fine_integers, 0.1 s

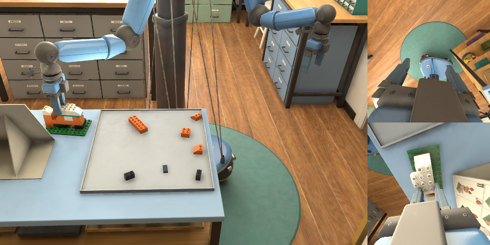R 69 -705 949, 0 0 -100, 69 -73 0, 30. L 551 217 1007, 0 0 -100, 0 -100 0, 94. Base. Camera 1158 -1092 1698, -58 55 -60, 67 74 2
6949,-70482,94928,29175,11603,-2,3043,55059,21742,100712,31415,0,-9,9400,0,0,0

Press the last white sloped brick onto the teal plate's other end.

6963,-70486,94834,29178,11605,-4,4543,55055,21710,100718,31416,0,-5,9400,1,16,4
